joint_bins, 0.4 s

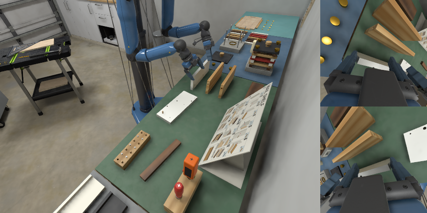R joints -19 -10 121 8 -80 38, 443 -61 928, 43 29 -86, -23 -88 -42, 94. L joints 1 -13 123 17 -84 21, 443 154 928, 43 -29 -85, 23 -88 42, 94. Torso joints 742. Base. Camera 813 -951 1557, -44 56 -70, 82 57 -7

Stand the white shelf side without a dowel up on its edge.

136 127 131 132 125 120 255 137 129 129 132 123 120 254 128 128 128 128
